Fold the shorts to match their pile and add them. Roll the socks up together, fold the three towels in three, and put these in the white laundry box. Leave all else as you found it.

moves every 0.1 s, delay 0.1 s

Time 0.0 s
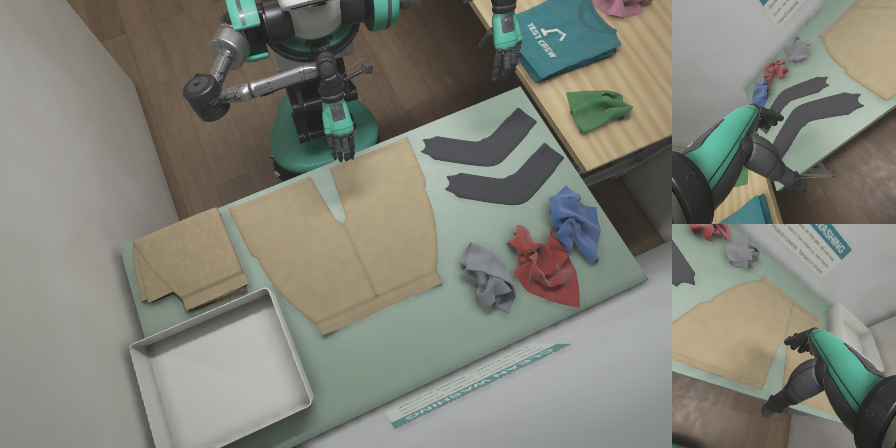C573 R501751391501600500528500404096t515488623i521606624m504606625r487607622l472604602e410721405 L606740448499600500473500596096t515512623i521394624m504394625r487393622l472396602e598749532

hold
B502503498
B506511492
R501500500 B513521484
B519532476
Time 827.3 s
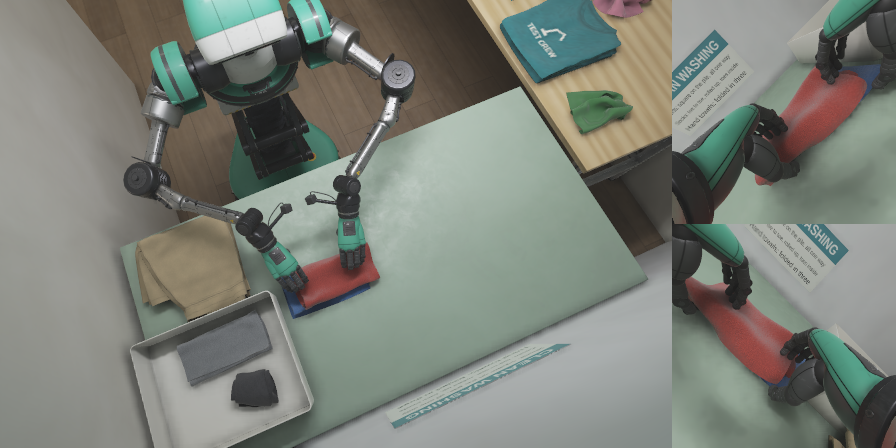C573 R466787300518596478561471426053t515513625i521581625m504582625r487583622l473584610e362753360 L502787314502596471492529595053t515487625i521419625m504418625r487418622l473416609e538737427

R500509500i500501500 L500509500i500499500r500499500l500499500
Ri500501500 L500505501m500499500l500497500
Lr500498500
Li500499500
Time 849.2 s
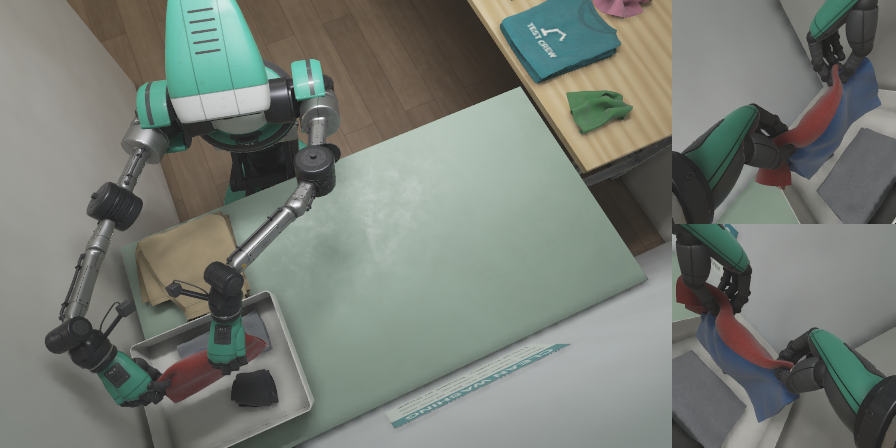C573 R400729231518598487566478428002t517542623i522559626m503559626r488551622l473553609e362719329 L434730245495597478503522597007t519460623i522437626m504438625r488444622l473442609e483711348

hold
hold
hold
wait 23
R501507499 L501507500
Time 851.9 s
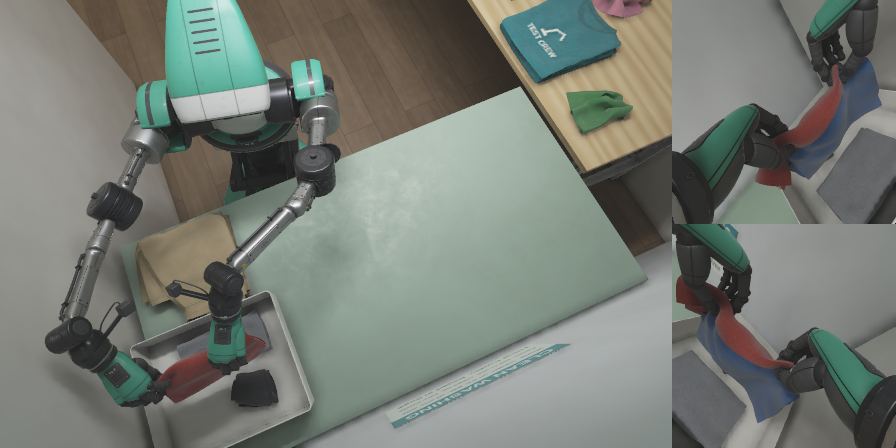C573 R400729231518598487566478428002t517542623i522559626m503559626r488551622l473553609e362719329 L434730245495597478503522597007t519460623i522437626m504438625r488444622l473442609e483711348

R502515498499500499500 L502514499499500500500
R503520496 L503519497
R502519496499500499500 L503518496498500500500
R502518497499499499500 L503518497
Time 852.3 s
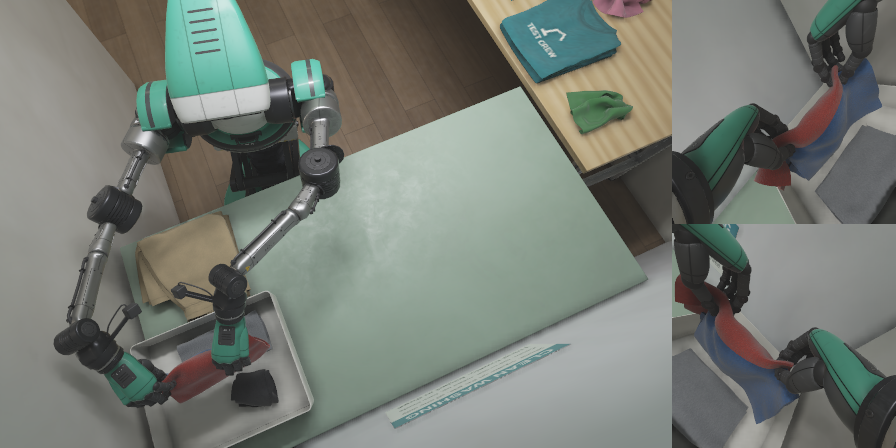C573 R401735230518597486566477428002t517542623i522559626m503559626r488551622l473553609e360724329 L435735244495597477503523597007t519460623i522437626m504438625r488444622l473442609e486713348

R502518497498499499500 L503518498
R503517496 L502518497499500500500
R502518495499500499500i498479491 L503518495
R503518494 L503518494499500500500
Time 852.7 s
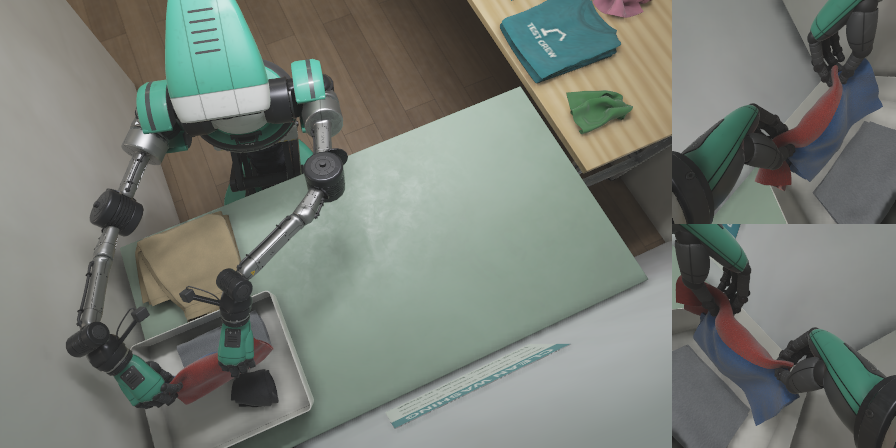C573 R402743228520597484566475430002t517542623i522559626m503559626r488551622l473553609e358729328 L436743242496597475503525597007t519460623i522437626m504438625r488444622l473442609e489717347

R502518494 L503518495499500500500
R502518496499500499500i493482492 L502518496
R501518498 L501518498499500501500e504505499
R500518501500500500500i492482492 L499518501
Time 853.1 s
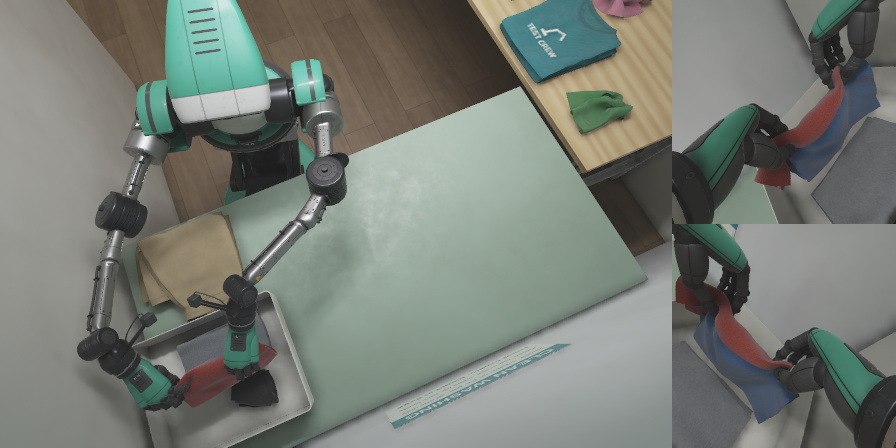C573 R403751226521596483566474430001t518542623i527557626m503558626r488551622l473553609e359733328 L437751240495597474503526597007t519460623i522437626m504438625r488444622l473442609e489721346

R499517504501500501500 L499516504501500500500
R498517507501500501500 L498517507
R496517510502500501500i498479491 L497517509502499500500
R495518512503500502500 L495517512503500500500
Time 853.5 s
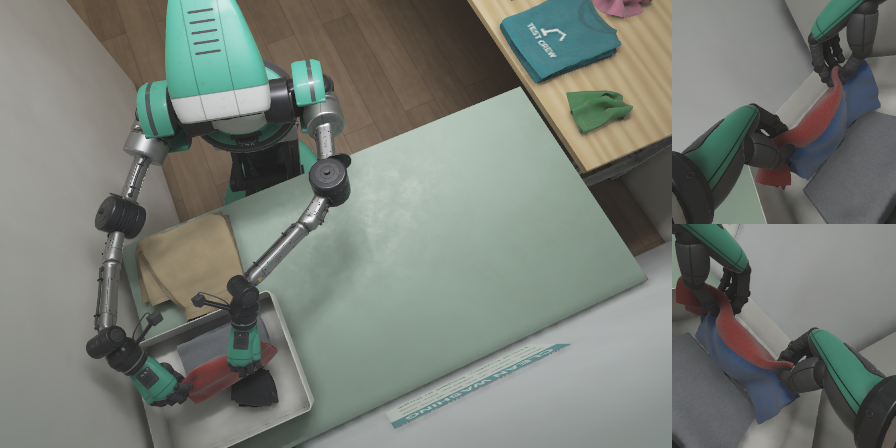C573 R402758228520597484566475429001t515542623i520559626m503558625r488551622l473553609e355739329 L437758242495597475503525597007t519460623i522437626m504438625r488444622l473442609e491723346

R495517513503500503500e484508506 L494516513504500499500
R494516514503500503500e483507506 L495515514504500499500
R493515514503500503500 L494514514504500500500
R494515514503500503500 L495515514505500500500
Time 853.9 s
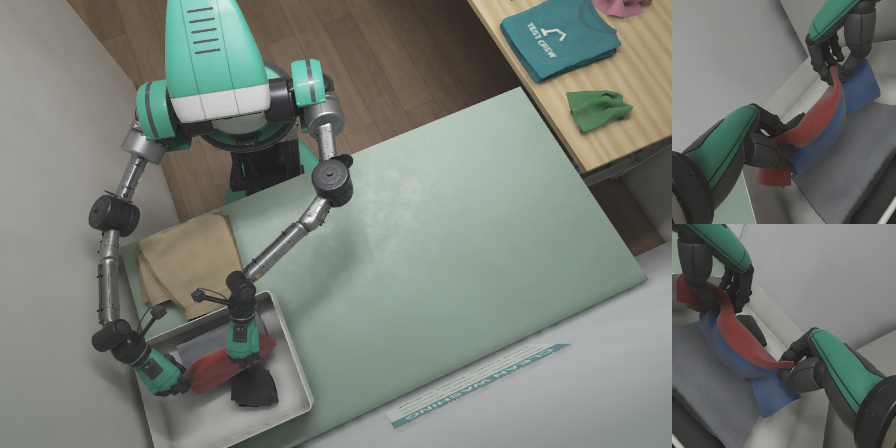C573 R400765233516598488567480429001t513542623i517559626m502558625r488551622l473553609e348743331 L434765247496598480503520598007t519460623i522437626m504438625r488444622l473442609e493724346

R495514512503499503500 L495513512505501500500
R495513511504499503500 L495512512504501500500
R495513511504499502500 L495512512504501500500i498521492
R495512511503499502500 L496512511504501500500
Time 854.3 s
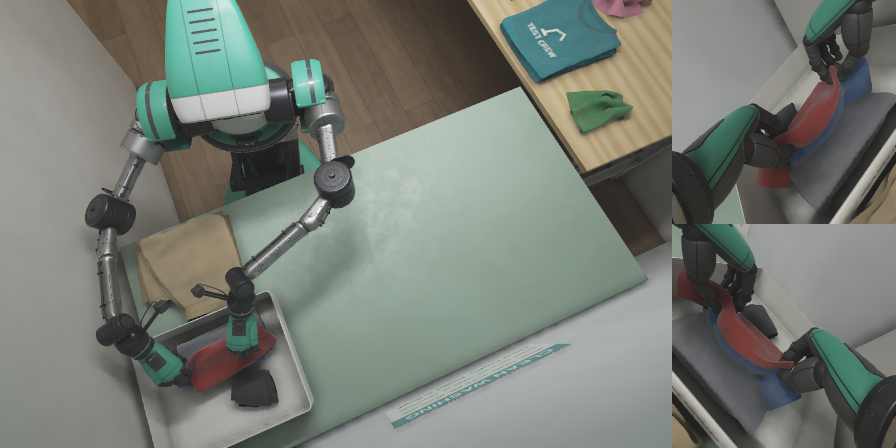C573 R398771238513599492568486428001t514542623i517559626m502558625r488551622l473553609e344746333 L432771252495599486504514599007t519460623i522437626m504439625r488444621l473442609e494726346

R495512511503499503500 L496512510504501500500
R495513510503499504500 L496512510504501499500e499500500
R496513510504499504500 L496513510505501499500
R496513509504500504500 L496512509506501500500
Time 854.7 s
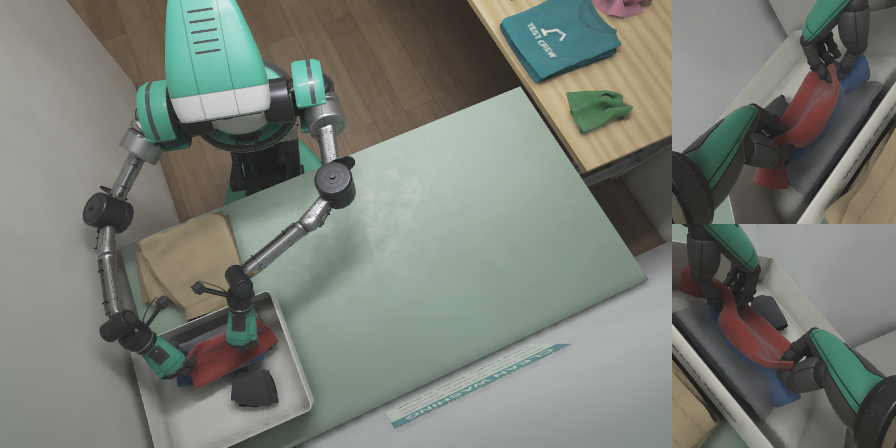C573 R396777242509600496570491429001t514542623i517559626m502558625r488551622l473553609e341748335 L430776256496600492505509600007t520460623i522438626m504439625r488444621l473442609e495728346

R496513508505500504500 L496513509506501500500
R497512507504499504500 L497512508506501499500
R498511506504499504500 L497511506505501499500
R498507504503499503500 L499507504504501500500
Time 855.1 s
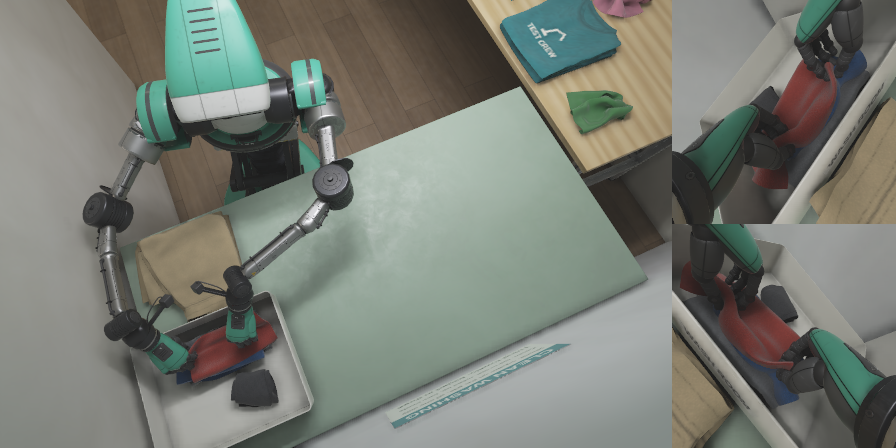C573 R394782246503600502571499430001t514542623i517559626m502558625r488551622l473553609e340749335 L429782260496600500506500600006t520460623i522438626m504439625r488445621l473442609e493729345

R499503502
hold
hold
R499499500t505530485m502489496 L500500501r500503499
R499497500t504522490i502483494m502492497r499502500l499502500 L500498501t499477490i498516495m501506498r500501499l500499500
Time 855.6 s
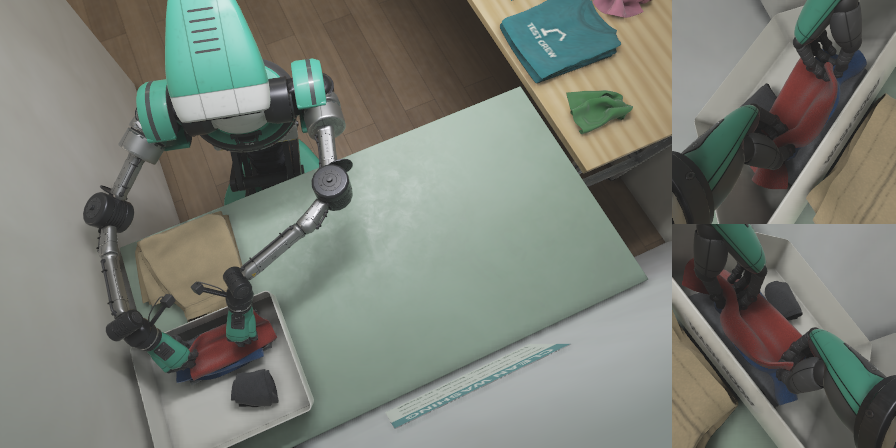C573 R394783247502600504571502430001t514542623i517559626m502558625r488551622l473553609e340749335 L428783261496600502507498600006t520460623i522438626m504439625r488445621l473442609e493730345

R499497501t502504498i503495498m502500499r499507500l500506500 L500497501t496495498i498507498m501501500r500496500l499495500
R499498501t501495501i502499500m502500500r500507500l500507500 Lt495506500i499502499m500500501r500494501l500494500
Rt500489501i502506499m501506499r500510500l500510500 L500499501t495511500i499497499m500495500r500490501l500492500
R500498501t500493501i501502500m500502500r500504500l500505500 L500499501t495506500i500501499m500499500r500496500l500498500
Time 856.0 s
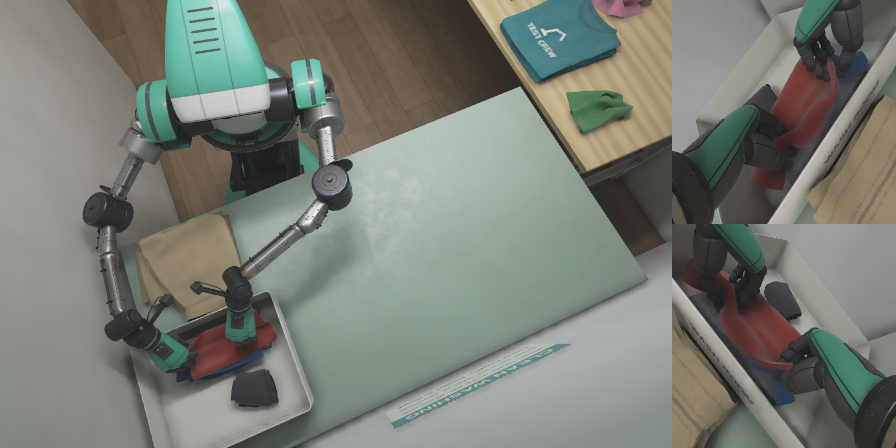C573 R394782247502600504571502430004t515539623i520559626m503559625r487555622l473556609e340749335 L428782261496600502507498600010t519463624i521437626m504438625r488442621l472439609e493730345

Rt500490500i501508499m500508500r500507500l500507500 L500498501t496509500i500496500m500494500r500493500l500494500
R500498501t500497500i500503500m500504500r500503500l500503500 Li500497500r500497500l500497500
R500498501t500494500i500507500m500509500r500508500l500508500 L500498501t499508500i500492500m500490500r500493500l500493500
R500498501t500499500i500503500m500505500r500504500l500504500 L500498501t501501500i500495500m500494500r500497500l500497500
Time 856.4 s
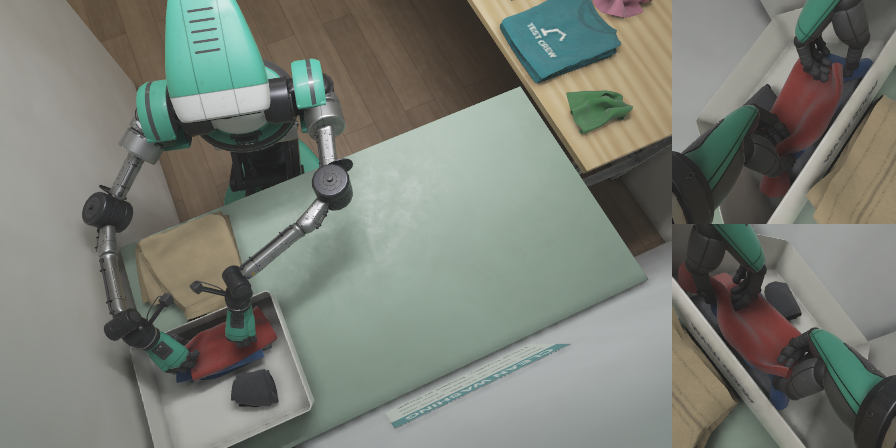C573 R394781247501600504571502430022t515528624i521565625m504565625r487564622l473566609e340749335 L428781261496600502507498600026t514475624i521434625m504434625r488434621l473432609e493729345

R500496501t500495500i500506500m500505500r500506500l500506500 L499496502t501501500i500493500m500493500r500496500l500496500
R500493502t500498500i500502500m500501500r500502500l500502500 L499494502t501501500m500494500r500496500l500497500
R499489503t500496500i500504500m500502500r500504500l500504500 L499489503i500499500m500497500r500497500l500497500
R498486505 L499486504t501502500i500501500m500501500r500497500l500497500
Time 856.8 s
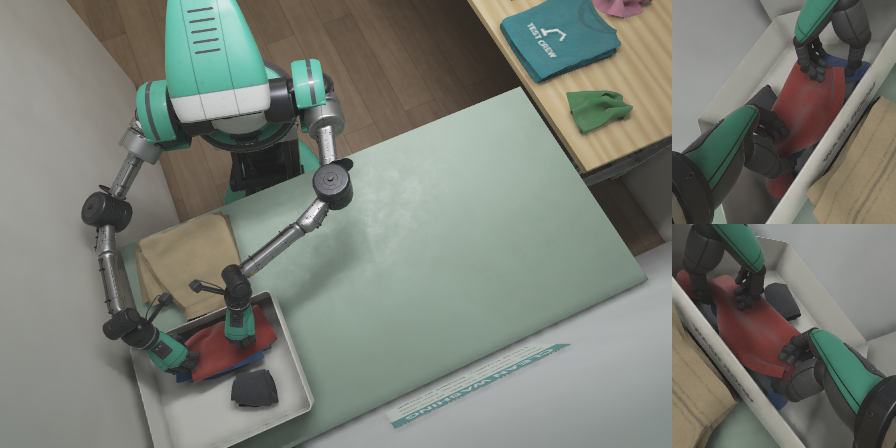C573 R393780247501600504571502430031t515524624i521570625m504570625r487570622l473572609e339748335 L428780262496600502507498600036t514478624i521427625m504426625r488430621l472427609e493729345

R498483505t500497500i500503500m500503500r500503500l500503500 L498483505499500500500i500501500
R498480505499500499500t500497500r500502500l500502500 L498481505t500502500i500499500m500501500r500498500l500498500
R498476504i500502500m500502500r500502500l500502500 L499477504499500500500e501486502
R497473503499500499500t500497500i500502500m500502500r500502500l500503500e496488500 L500473503498500500500t500503500i500497500m500498500r500497500l500497500
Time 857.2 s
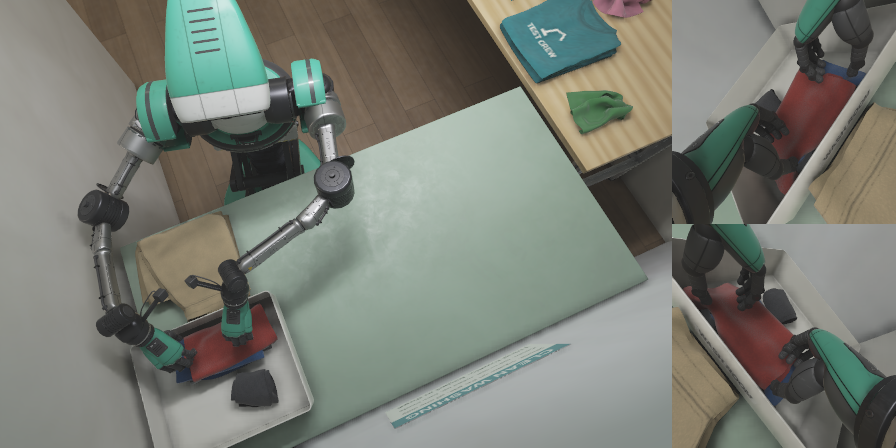C573 R393775249502600504571502430036t515521624i521573625m504573625r487573622l473575609e338747336 L427775263496600502507499600038t515480624i521427625m504426625r488426621l472424609e494726346

R497469501498501498500t500497500i500503500m500503500r500503500 L501468502497499500500r500498500
R498465499497501497500l500502500 L503465502497499500500t500503500i500497500m500498500r500498500
R500465499497502497500t500497500i500503500m500503500r500503500l500503500 L506464501496498500500t500503500i500497500m500497500r500498500l500498500
R502467499497502497500 L508467501495497500500r500498500l500498500
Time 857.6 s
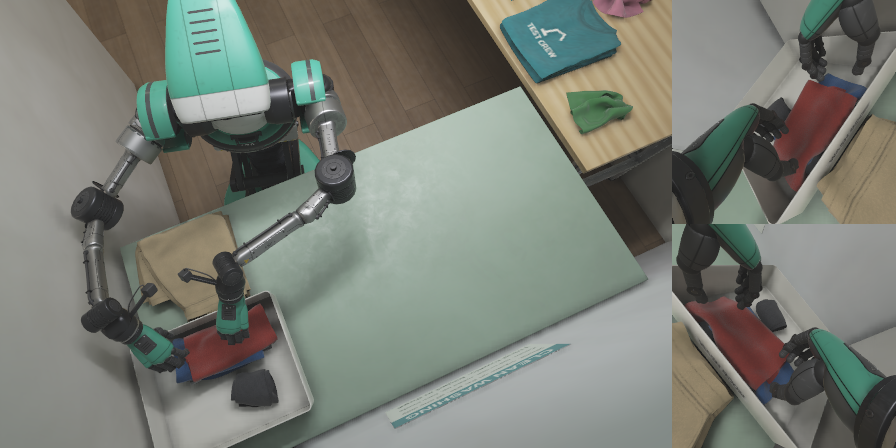C573 R392761249505600501571497429043t515518624i521576625m504576625r487577622l473578609e337742336 L428761264496600498506502600044t515483624i521424625m504424625r488423621l472421609e495720347

R502473499497502497500t500496500i500504500m500503500r500504500l500504500 L509472501495498500500t500503500i500497500m500497500r500496500l500497500
R502478499497502497500 L507479502496499500500r500497500e508488506
R501488500498501498500m500502500 L505488501497499500500l500498500
hold
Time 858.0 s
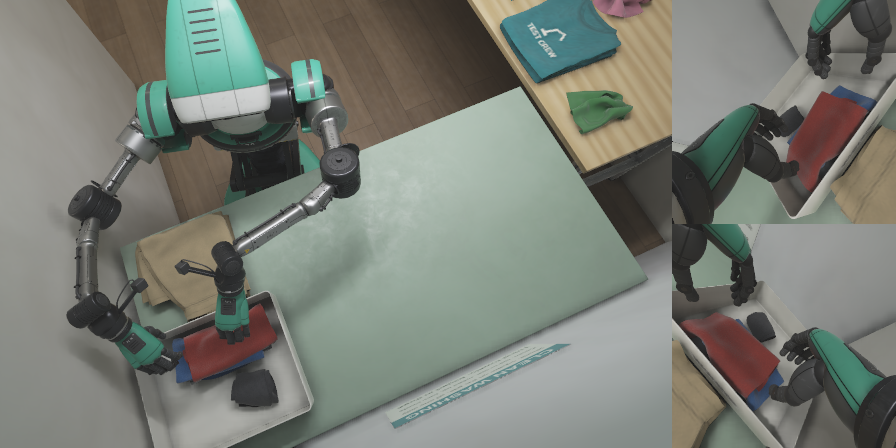C573 R393750249509600496568491428051t515514624i521580625m504579625r487580622l473583609e337739335 L431750264496600491503509600050t515486624i521420625m504420625r488420621l472418609e498715349

R500500500
hold
hold
hold
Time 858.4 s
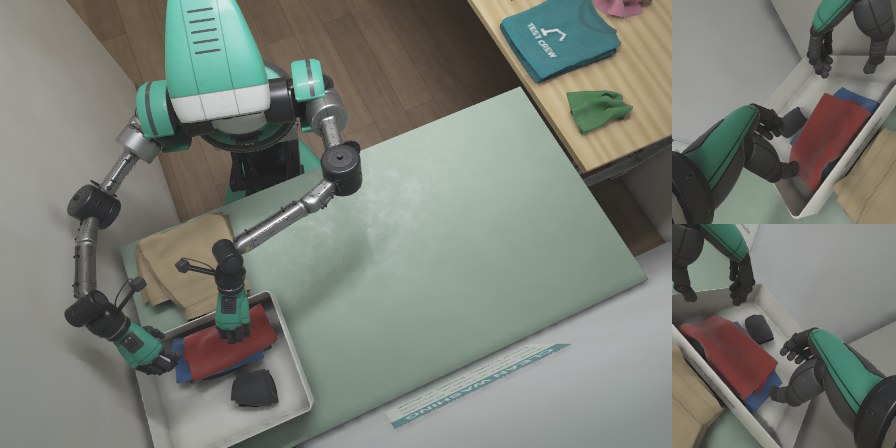C573 R393749249510599496568490427052t515513624i521581625m504580625r487581622l473583609e337738335 L431749264496599490503510599051t515486624i521420625m504420625r488419621l472417609e499714350

B498502502
B490507509
B478515519
B467523529
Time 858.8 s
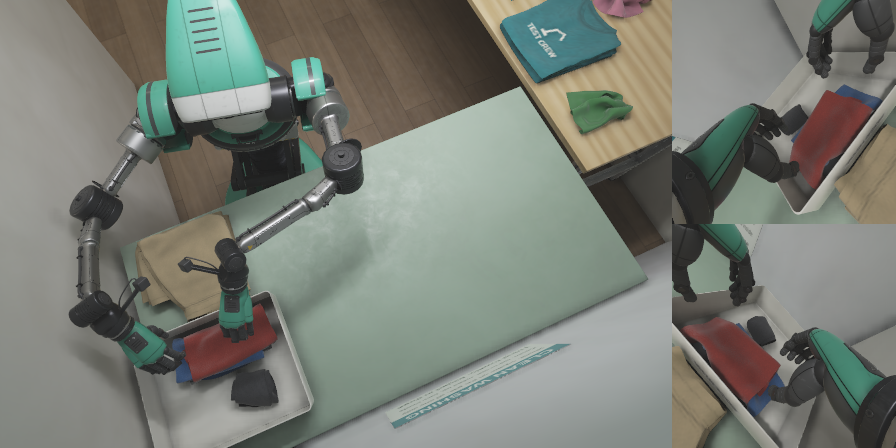C573 R396750250510599496569490429052t515513624i521581625m504580625r487581622l473583609e339738336 L435750266496599490501510600051t515486624i521420625m504420625r488419621l472417609e500714352

B458529536
B452532542
B449533545
B449533544
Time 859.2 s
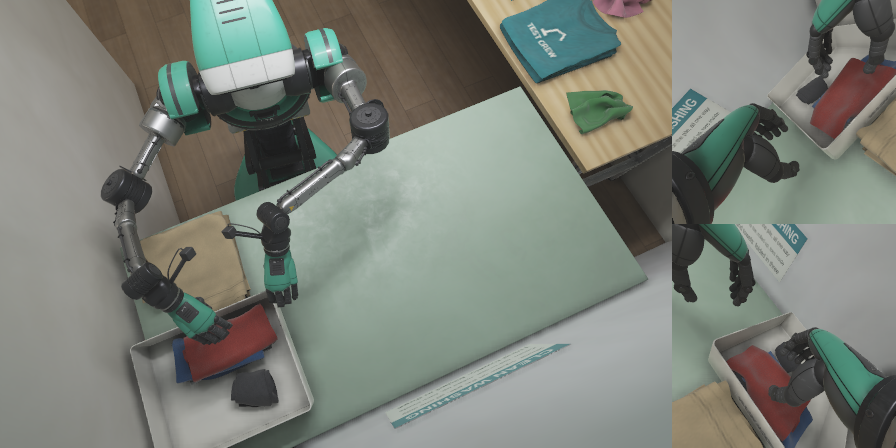C573 R426748269510599497577490437052t515513624i521581625m504580625r487581622l473583609e356738346 L462749289497599490490510599051t515486624i521420625m504420625r488419621l472417609e516714378

B452532541
B458528536
B467522529
B479515519
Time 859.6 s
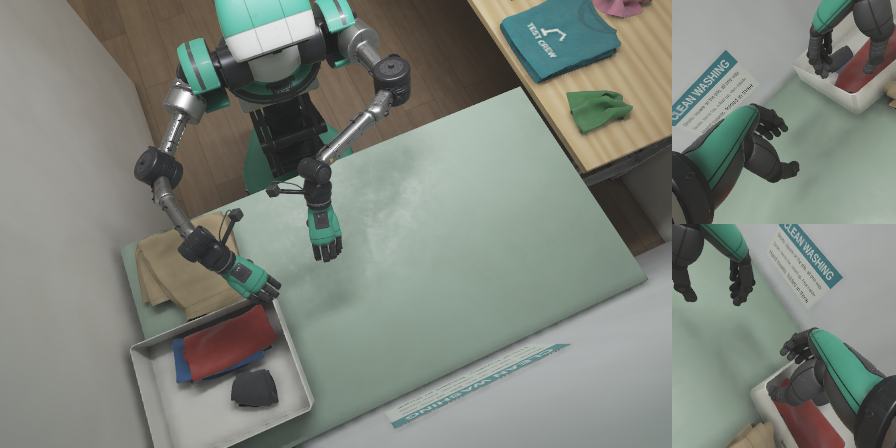C573 R452748291510599498583490445052t515513624i521581625m504580625r487581622l473583609e376738360 L486748315498599489480511597051t515486624i521420625m504420625r488419621l472417609e530714410

B491507509
hold
hold
hold
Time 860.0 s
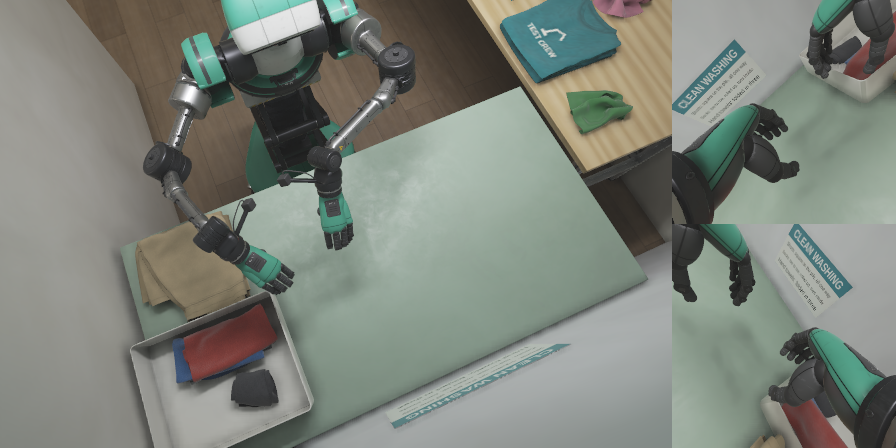C573 R458749295510599498584490447052t515513624i521581625m504580625r487581622l473583609e381738365 L491749320498599489477510597051t515486624i521420625m504420625r488419621l472417609e534714420

hold
hold
hold
hold
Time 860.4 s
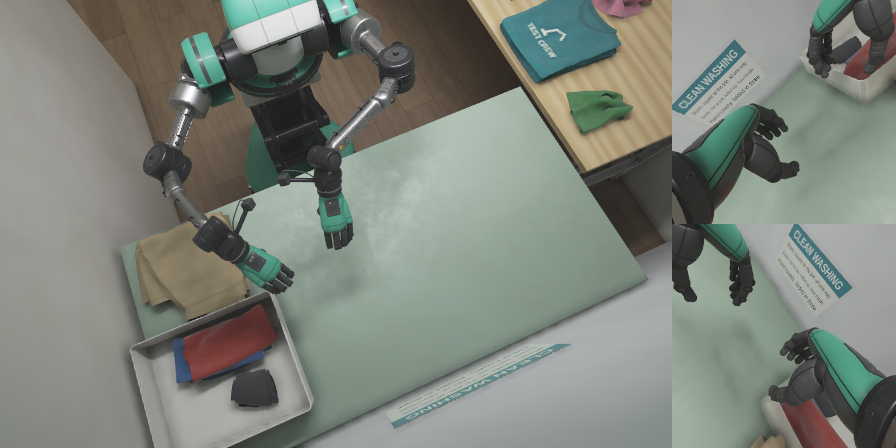C573 R458748295511599498584490447052t515513624i521581625m504580625r487581622l473583609e381738365 L491748321499599489477510597051t515486624i521420625m504420625r488419621l472417609e534714420

hold
hold
hold
R502499509500502500500t500495500i500505500m500505500r500505500l500505500 L507499509t500506500i500495500m500494500r500495500l500495500
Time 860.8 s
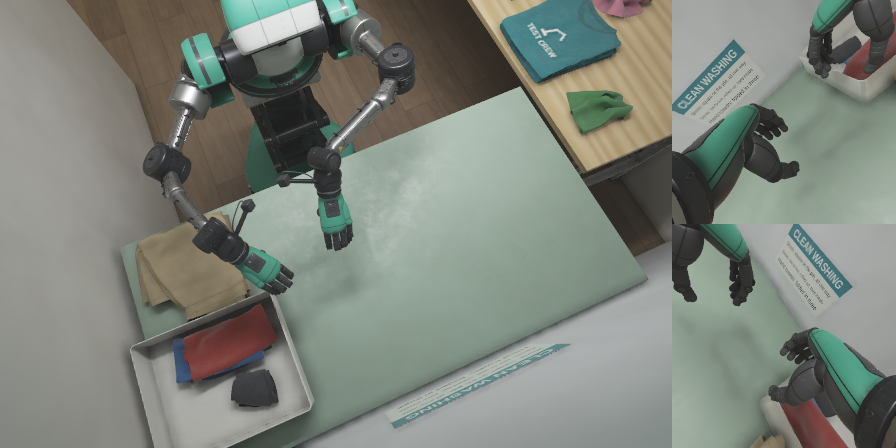C573 R457749295511599498584490447052t515513624i521581625m504580625r487581622l473583609e381738365 L491749320499599489477510597051t515486624i521420625m504420625r488419621l472417609e534714420

R503499516499505500500t500489500i500511500m500511500r500511500l500509499 L514499517t500511500i500489500m500489500r500489500l501493499
R504499521499506500500t500484500i500515500m500515500r500515500l500512497 L519497521499500499500t500516500i500485500m500485500r500485500l501490498
R505498522499505500500t501483500i500516500m500517500r500517499l500512495 L519497522t500516500i500483500m500483500r500485500l500488496
R504499521500505500500t501485498i499512499m500515500r500515499 L518498521t500515498m500484500r500488500l499488495
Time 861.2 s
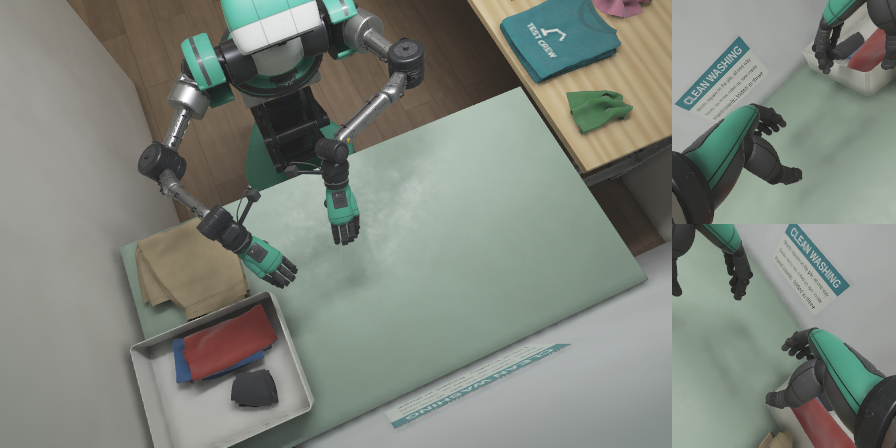C573 R458748300511599496581489443073t515503625i521591625m504591625r487592622l473593608e377739366 L495748325499599488477511597072t515497625i521409625m504409625r488408622l473409608e540714424

R504499520500506500500m500510500l499507496 L518499521500501499500i500494499l499491495e521497519
R504499520500506500500t500496499i500504499l499505497 L518498520i500496499r500494500
R504498521499505500500 L518498521
R504498521499505500500 L518498521500500500500
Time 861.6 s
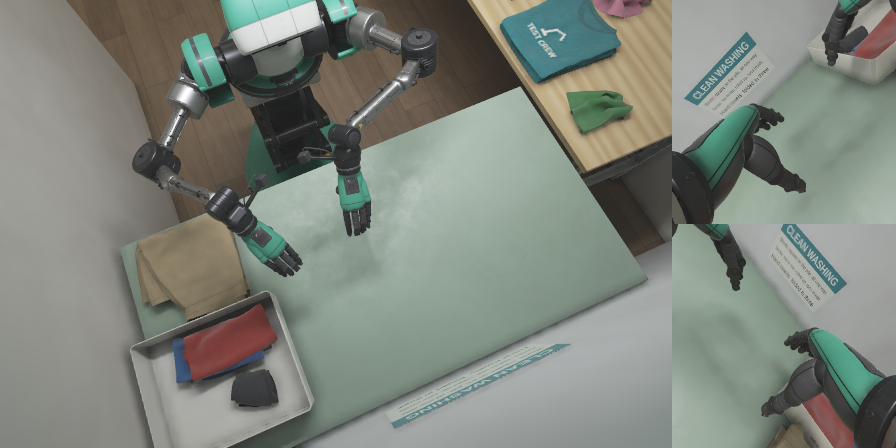C573 R460748309510599495576489436096t515488623i521605624m504606625r487607621l473601604e373740367 L503748335500599487478512597096t515511623i521395625m504394625r487395622l472399604e549713432

R504499520499506500500 L518498521500500499500
R504498520499506500500 L518498520500500499500
R504498520500505500500 L518498520
R504498520500505500500 L518498521500500499500e515499524
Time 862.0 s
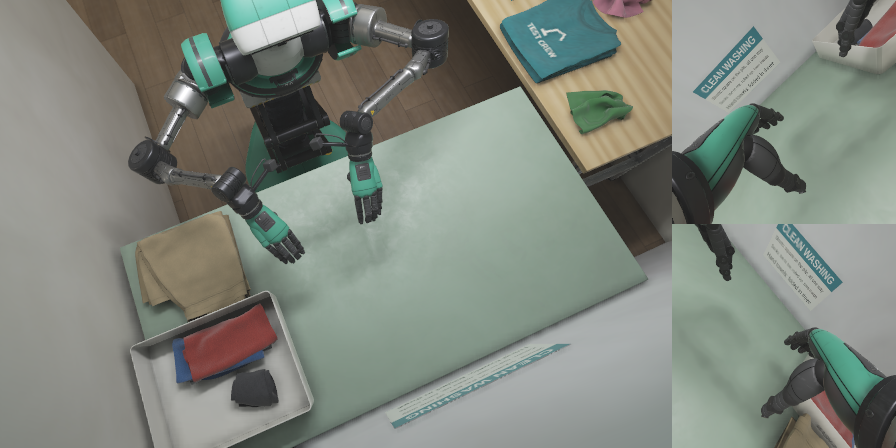C573 R462747317510599492570487430096t515488623i521606624m504606625r487607621l473601604e370741368 L511747343501599487478513597096t515512623i521394624m504394625r487393622l472399604e557714440

R504498520499506500500 L518498521
R504498521499506500500 L517498521499501499500
R504498521499505500500e498495501 L518498520
R504499520500505500500 L518498520
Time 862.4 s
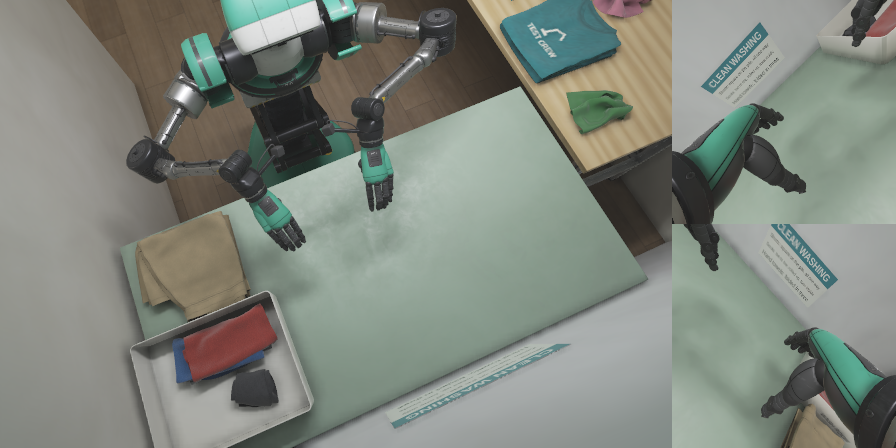C573 R463746326510599490564486425096t515488623i521606624m504606625r487607621l473601604e369740369 L518746352502599486479515597096t515512623i521394624m504394625r487393622l472399604e562715450

R504499520500506500500 L518498520
R504499520499506500500 L518499521500500499500
R504498519499505500500 L517499519
R503498512 L511498513
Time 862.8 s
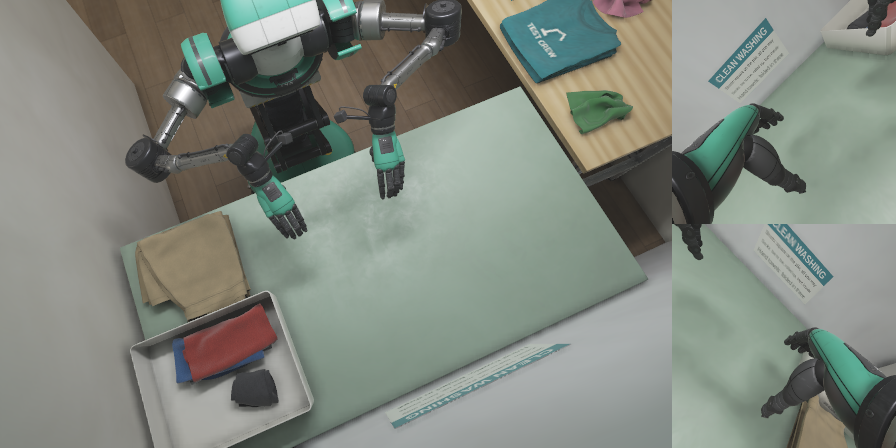C573 R465746334509599488558485420096t515488623i521606624m504606625r487607621l473601604e369739369 L526746360503599485480515597096t515512623i521394624m504394625r487393622l472399604e567717460

hold
hold
L499500499
hold
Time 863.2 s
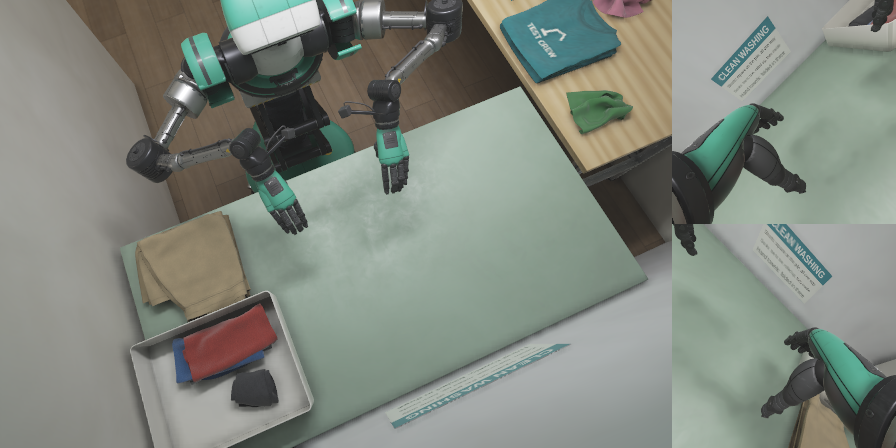C573 R465745336509599488557485419096t515488623i521606624m504606625r487607621l473601604e370738369 L527746363503599485480515597096t515512623i521394624m504394625r487393622l472399604e569718464

R500500501
hold
hold
hold
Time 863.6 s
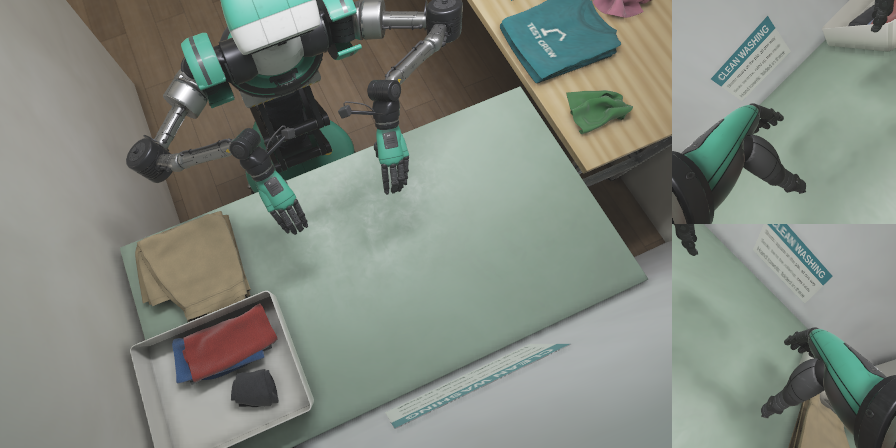C573 R466746336509599488557485419096t515488623i521606624m504606625r487607621l473601604e370738369 L528746363503599485480515597096t515512623i521394624m504394625r487393622l472399604e568718463

hold
hold
hold
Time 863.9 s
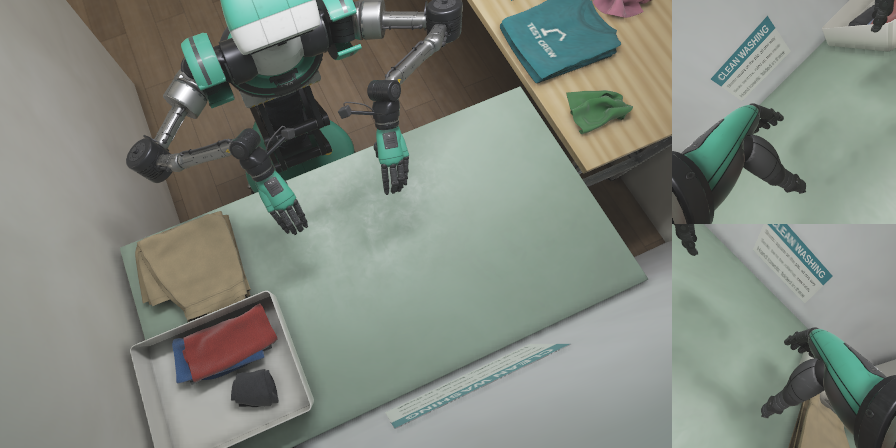C573 R465746336509599488557485419096t515488623i521606624m504606625r487607621l473601604e370738369 L527746363503599485480515597096t515512623i521394624m504394625r487393622l472399604e568718463

hold
hold
hold
hold
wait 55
done
